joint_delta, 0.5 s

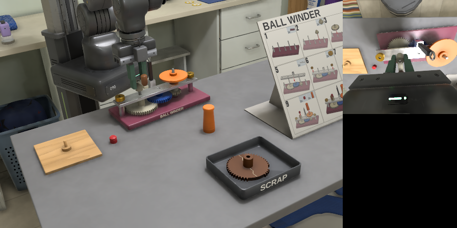R joints 19 31 96 0 53 -2, 451 -207 100, 0 0 -100, 30 95 0, 21. Torso joints 487. Camera 1176 -895 543, -58 65 -48, 77 63 -7

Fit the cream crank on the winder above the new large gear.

R500514506500480500479
